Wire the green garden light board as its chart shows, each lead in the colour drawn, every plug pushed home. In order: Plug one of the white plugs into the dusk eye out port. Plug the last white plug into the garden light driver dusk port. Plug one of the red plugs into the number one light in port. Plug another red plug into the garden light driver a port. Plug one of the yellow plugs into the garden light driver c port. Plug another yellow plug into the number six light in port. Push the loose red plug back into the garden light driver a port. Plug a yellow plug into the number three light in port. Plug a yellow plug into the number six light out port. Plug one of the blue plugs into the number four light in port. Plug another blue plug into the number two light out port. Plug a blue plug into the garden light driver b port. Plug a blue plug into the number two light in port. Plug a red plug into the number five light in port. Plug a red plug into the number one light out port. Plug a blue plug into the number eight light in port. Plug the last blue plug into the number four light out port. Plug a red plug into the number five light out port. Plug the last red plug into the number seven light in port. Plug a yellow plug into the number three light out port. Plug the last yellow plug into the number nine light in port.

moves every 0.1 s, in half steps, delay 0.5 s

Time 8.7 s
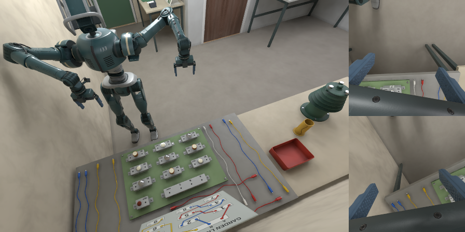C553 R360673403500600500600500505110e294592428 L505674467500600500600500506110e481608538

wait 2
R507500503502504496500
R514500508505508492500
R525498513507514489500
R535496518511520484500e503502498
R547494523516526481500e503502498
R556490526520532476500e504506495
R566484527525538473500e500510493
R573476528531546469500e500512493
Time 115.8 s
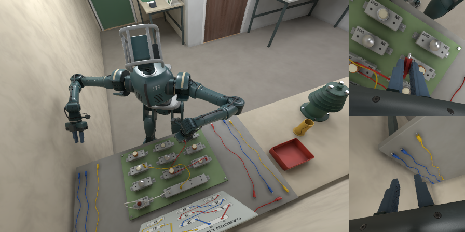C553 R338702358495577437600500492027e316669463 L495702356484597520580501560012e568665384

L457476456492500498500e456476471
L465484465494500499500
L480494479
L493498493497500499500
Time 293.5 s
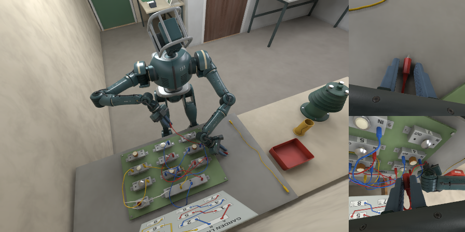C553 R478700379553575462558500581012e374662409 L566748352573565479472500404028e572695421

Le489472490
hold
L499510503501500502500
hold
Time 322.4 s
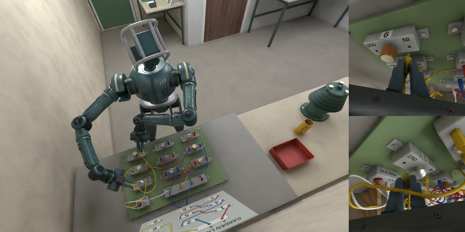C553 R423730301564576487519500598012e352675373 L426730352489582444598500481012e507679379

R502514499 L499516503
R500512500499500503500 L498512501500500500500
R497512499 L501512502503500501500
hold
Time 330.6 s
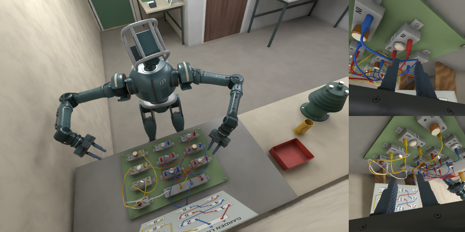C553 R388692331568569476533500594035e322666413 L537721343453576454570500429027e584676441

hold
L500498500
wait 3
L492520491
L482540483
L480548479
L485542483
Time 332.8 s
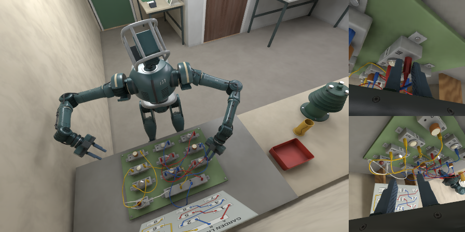C553 R388692331568569476533500594035e322666413 L532737338453576454570500428014e582681434

L501504502
L501508502502500499500
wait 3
L503508501503500498500
L504508502504500495500
L504514502504500495500
L505520504504500495500
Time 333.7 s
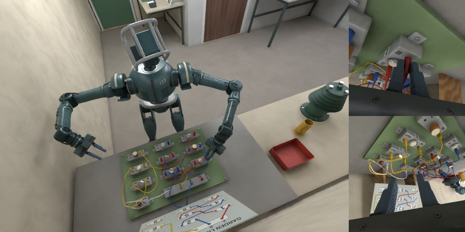C553 R388692331568569476533500594035e322666413 L532737338453576454570500428012e582681434

L505520504
hold
hold
L503506501501500502500
L500498500499500503500
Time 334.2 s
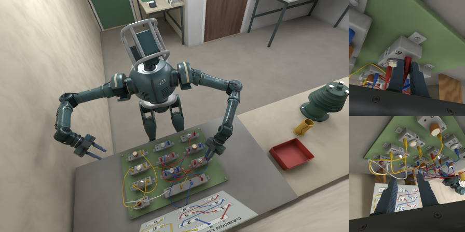C553 R388692332568569476533500594035e322666413 L532737338454577455570500428012e582681433

L500496500498500501500
L500496500498500501500
hold
hold
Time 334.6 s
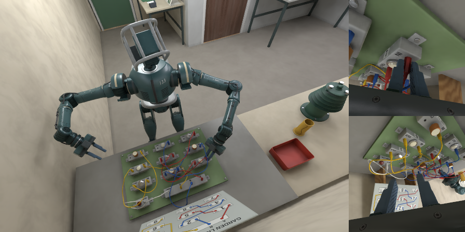C553 R388692332568569476533500594035e322666413 L532737338454577455570499428012e582681433

hold
hold
L500494500
hold
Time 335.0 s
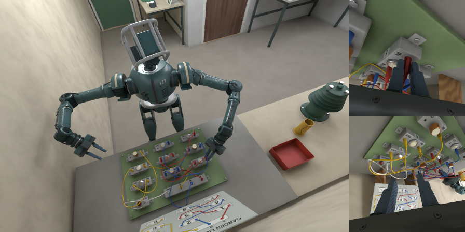C553 R388692331568570476533500594035e322666413 L532737338453576454570500428012e582681434

hold
L500494500498500501510
L500494500498500501509
hold
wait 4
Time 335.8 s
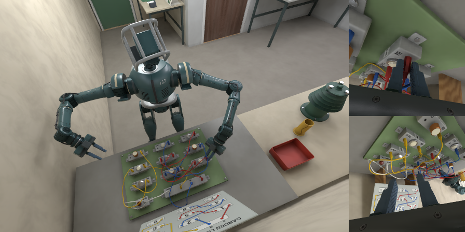C553 R388692331568570476533500594035e322666413 L532736338453575454570500428018e582681434

L500500500
hold
L500502500
hold
hold
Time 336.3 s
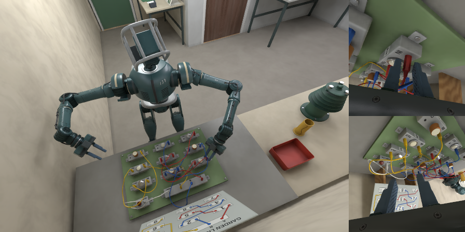C553 R388692331568569476533500594035e322666413 L532736338453575454570500428021e582681434

hold
L505492504
L508482509
L512472512
L513466513
L517442516
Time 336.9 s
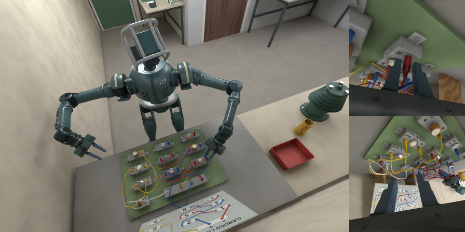C553 R388692331568569476533500594035e322666413 L532737338453575454570500428021e582681434

L518414517502500499514
L518392517e509462523
L520390518
L533410534
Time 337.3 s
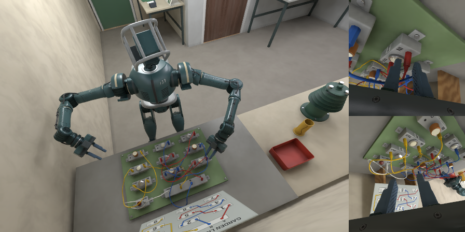C553 R388692331568569476533500594035e322666413 L534733340453575454570500428021e583680436

L545434550
R501500502 L548454555
L541468548
L524484527
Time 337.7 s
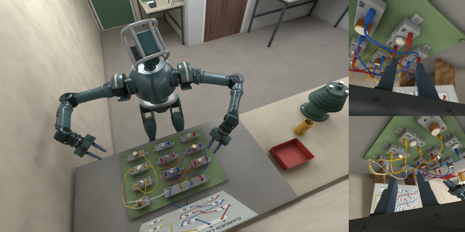C553 R388692331568569476533500594035e322666413 L538714344453576454570500428035e585674441

hold
hold
L500502500
hold
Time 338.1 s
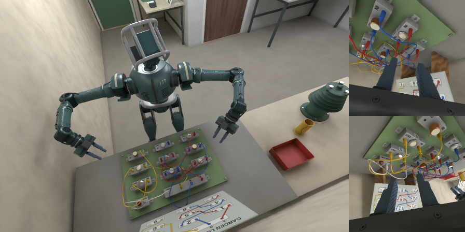C553 R388692332568569476533500594035e322666413 L547700354453575454570500428035e586670451

hold
hold
hold
hold
hold
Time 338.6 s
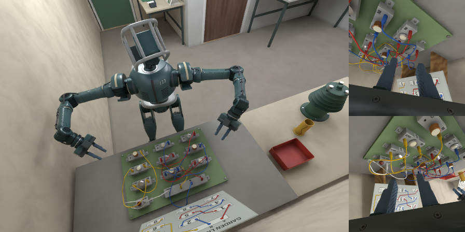C553 R388692331568569476533500594035e322666413 L548699356453576455570500428035e586669455

hold
hold
hold
hold
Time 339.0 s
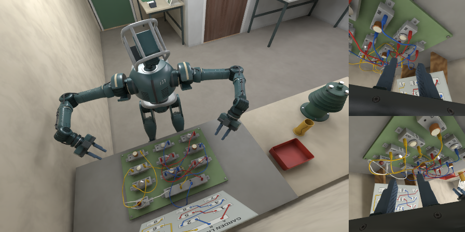C553 R388692332568569476533500594035e322666413 L549699356453576455570500428035e586669455

hold
hold
hold
hold
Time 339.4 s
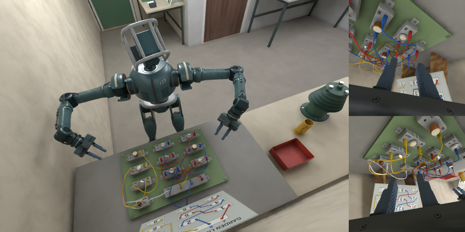C553 R388692332568569476533500594035e322666413 L549699356453576455570500428035e586669455

done
